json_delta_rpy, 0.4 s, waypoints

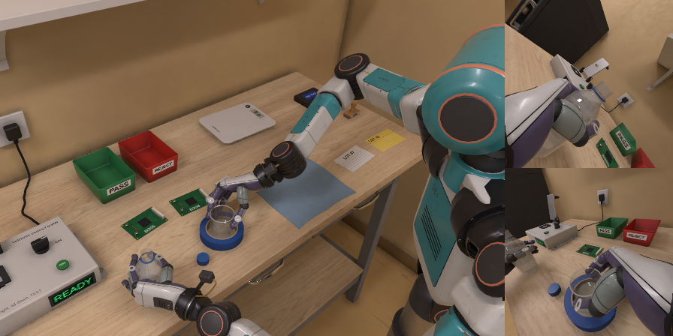R 491 -176 59, 28 65 -70, 92 -39 0, 51, tips 16 12 123, 21 78 123, 4 78 123, -13 73 120, -27 74 107. L 643 -9 86, 44 -90 -2, -90 -44 0, 11, tips 16 -30 119, 21 -62 121, 4 -49 120, -12 -55 118, -28 -93 103. Camera 419 619 866, 0 -78 -63, -100 -5 6

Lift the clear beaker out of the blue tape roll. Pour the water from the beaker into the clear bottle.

{"right": {"position": {"x": 0.3, "y": 0.5, "z": 20.0}, "rotation": {"roll": 0.0, "pitch": -0.1, "yaw": 0.0}, "grip": 0.39, "thumb": {"thumb_x": -1.6, "thumb_y": 31.0, "thumb_z": -9.0}, "index": {"index_x": -0.9, "index_y": -18.1, "index_z": -2.7}, "middle": {"middle_x": 0.3, "middle_y": -10.3, "middle_z": -2.0}, "ring": {"ring_x": 0.3, "ring_y": -4.4, "ring_z": -0.7}, "little": {"little_x": 0.1, "little_y": 0.1, "little_z": 0.0}}, "left": {"position": {"x": 0.0, "y": 0.1, "z": 0.0}, "rotation": {"roll": 0.0, "pitch": 0.1, "yaw": 0.0}, "grip": 0.00, "thumb": {"thumb_x": 1.5, "thumb_y": -17.8, "thumb_z": -5.4}, "index": {"index_x": 0.0, "index_y": 8.0, "index_z": -2.0}, "middle": {"middle_x": 0.2, "middle_y": 2.1, "middle_z": -1.0}, "ring": {"ring_x": 0.0, "ring_y": 2.0, "ring_z": -1.0}, "little": {"little_x": 0.0, "little_y": 0.1, "little_z": 0.4}}}
